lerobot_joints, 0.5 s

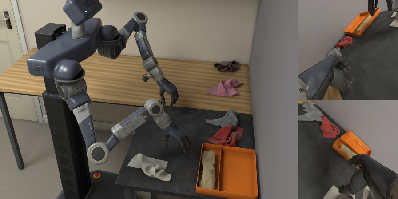R joints 32 41 -63 99 21 -86 32, 518 -107 104, -6 -1 -100, 99 13 -6, 75, tips 15 2 125, 21 90 125, 4 93 125, -13 95 122, -28 94 107. L joints 74 97 -122 127 34 -37 69, 395 233 108, 2 0 -100, -97 25 -2, 26, tips 15 -27 124, 21 -69 125, 4 -67 125, -12 -69 122, -28 -69 110. Torso joints 571. Base. Camera 761 -1295 1129, -25 81 -54, 96 29 -1
{"right_j1.pos": 32.2, "right_j2.pos": 41.4, "right_j3.pos": -63.2, "right_j4.pos": 99.3, "right_j5.pos": 21.4, "right_j6.pos": -86.4, "right_j7.pos": 32.0, "right_grip.pos": 78, "right_thumb_x.pos": 15.3, "right_thumb_y.pos": 1.7, "right_thumb_z.pos": 124.6, "right_index_x.pos": 21.4, "right_index_y.pos": 89.6, "right_index_z.pos": 125.3, "right_middle_x.pos": 4.3, "right_middle_y.pos": 93.4, "right_middle_z.pos": 125.2, "right_ring_x.pos": -12.5, "right_ring_y.pos": 94.5, "right_ring_z.pos": 121.8, "right_little_x.pos": -28.2, "right_little_y.pos": 94.3, "right_little_z.pos": 107.4, "left_j1.pos": 74.5, "left_j2.pos": 97.0, "left_j3.pos": -122.1, "left_j4.pos": 126.7, "left_j5.pos": 33.5, "left_j6.pos": -36.7, "left_j7.pos": 68.7, "left_grip.pos": 27, "left_thumb_x.pos": 15.1, "left_thumb_y.pos": -26.6, "left_thumb_z.pos": 124.0, "left_index_x.pos": 20.6, "left_index_y.pos": -69.1, "left_index_z.pos": 125.4, "left_middle_x.pos": 3.6, "left_middle_y.pos": -66.8, "left_middle_z.pos": 125.2, "left_ring_x.pos": -12.1, "left_ring_y.pos": -69.1, "left_ring_z.pos": 121.5, "left_little_x.pos": -27.8, "left_little_y.pos": -69.3, "left_little_z.pos": 109.5, "t1.pos": 570.6, "forward.pos": 0.0, "left.pos": 0.0, "turn_left.pos": 0.0}

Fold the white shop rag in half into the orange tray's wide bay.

{"right_j1.pos": 53.0, "right_j2.pos": 25.4, "right_j3.pos": -75.9, "right_j4.pos": 116.4, "right_j5.pos": 10.8, "right_j6.pos": -88.7, "right_j7.pos": 26.8, "right_grip.pos": 34, "right_thumb_x.pos": 15.2, "right_thumb_y.pos": 21.9, "right_thumb_z.pos": 124.6, "right_index_x.pos": 21.4, "right_index_y.pos": 66.2, "right_index_z.pos": 125.4, "right_middle_x.pos": 4.3, "right_middle_y.pos": 69.4, "right_middle_z.pos": 125.3, "right_ring_x.pos": -12.5, "right_ring_y.pos": 70.9, "right_ring_z.pos": 121.8, "right_little_x.pos": -27.2, "right_little_y.pos": 72.9, "right_little_z.pos": 109.6, "left_j1.pos": 58.2, "left_j2.pos": 95.2, "left_j3.pos": -121.0, "left_j4.pos": 121.0, "left_j5.pos": 36.7, "left_j6.pos": -35.9, "left_j7.pos": 66.0, "left_grip.pos": 15, "left_thumb_x.pos": 15.7, "left_thumb_y.pos": -36.1, "left_thumb_z.pos": 121.7, "left_index_x.pos": 20.5, "left_index_y.pos": -61.3, "left_index_z.pos": 123.5, "left_middle_x.pos": 3.9, "left_middle_y.pos": -63.7, "left_middle_z.pos": 124.5, "left_ring_x.pos": -12.1, "left_ring_y.pos": -65.9, "left_ring_z.pos": 121.5, "left_little_x.pos": -27.9, "left_little_y.pos": -67.2, "left_little_z.pos": 109.5, "t1.pos": 571.0, "forward.pos": 0.0, "left.pos": 0.0, "turn_left.pos": 0.0}
